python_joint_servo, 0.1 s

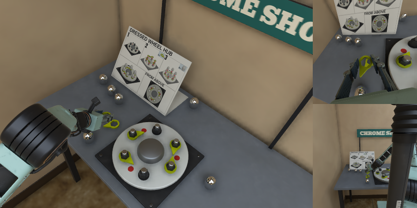R joints 23 42 49 125 31 -29 124, 587 211 113, 67 32 -67, 42 -91 0, 44. Torso joints 396. Base. Camera 236 -403 951, 50 45 -74, 71 -70 6
arm.servo_j([0.401, 0.732, 0.854, 2.184, 0.545, -0.507, 2.171])
arm.gripper.move(0.044)
torso.move(0.396)
base.move(0.000, 0.000, 0.000)

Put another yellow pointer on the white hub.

arm.servo_j([0.417, 0.698, 0.804, 2.126, 0.615, -0.461, 2.151])
arm.gripper.move(0.035)
